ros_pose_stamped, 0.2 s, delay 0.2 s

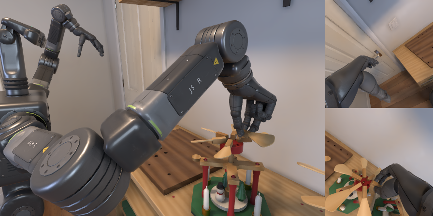R 494 -519 255, 0 -1 -100, 100 -2 0, 8, tips 15 35 124, 24 57 125, 6 57 125, -10 43 56, -22 41 51. L 329 303 452, 0 0 -100, -100 0 0, 96, tips 15 12 123, 21 -106 124, 4 -106 125, -13 -107 122, -28 -104 102. Base. Camera 113 -785 437, 49 83 -27, 86 -52 -4
right_pose: {position: {x: 0.4940, y: -0.5190, z: 0.2546}, orientation: {x: 0.716, y: 0.698, z: -0.003, w: 0.002}}
right_gripper: {position: 0.0076}
right_thumb: {thumb_x: 0.0150, thumb_y: 0.0347, thumb_z: 0.1244}
right_index: {index_x: 0.0240, index_y: 0.0573, index_z: 0.1254}
right_middle: {middle_x: 0.0059, middle_y: 0.0572, middle_z: 0.1254}
right_ring: {ring_x: -0.0099, ring_y: 0.0427, ring_z: 0.0561}
right_little: {little_x: -0.0217, little_y: 0.0414, little_z: 0.0514}
left_pose: {position: {x: 0.3295, y: 0.3033, z: 0.4525}, orientation: {x: 0.707, y: -0.707, z: 0.000, w: 0.001}}
left_gripper: {position: 0.0960}
left_thumb: {thumb_x: 0.0150, thumb_y: 0.0120, thumb_z: 0.1231}
left_index: {index_x: 0.0211, index_y: -0.1057, index_z: 0.1242}
left_middle: {middle_x: 0.0040, middle_y: -0.1062, middle_z: 0.1253}
left_ring: {ring_x: -0.0125, ring_y: -0.1069, ring_z: 0.1215}
left_little: {little_x: -0.0281, little_y: -0.1044, little_z: 0.1022}
base: {forward: 0.0000, left: 0.0000, turn_left: 0.000}

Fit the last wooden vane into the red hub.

right_pose: {position: {x: 0.4964, y: -0.5178, z: 0.2383}, orientation: {x: 0.705, y: 0.709, z: -0.011, w: -0.007}}
right_gripper: {position: 0.0000}
right_thumb: {thumb_x: 0.0163, thumb_y: 0.0453, thumb_z: 0.1209}
right_index: {index_x: 0.0227, index_y: 0.0510, index_z: 0.1233}
right_middle: {middle_x: 0.0061, middle_y: 0.0517, middle_z: 0.1224}
right_ring: {ring_x: -0.0102, ring_y: 0.0421, ring_z: 0.0563}
right_little: {little_x: -0.0212, little_y: 0.0410, little_z: 0.0517}
left_pose: {position: {x: 0.3297, y: 0.3033, z: 0.4524}, orientation: {x: 0.707, y: -0.707, z: 0.000, w: 0.001}}
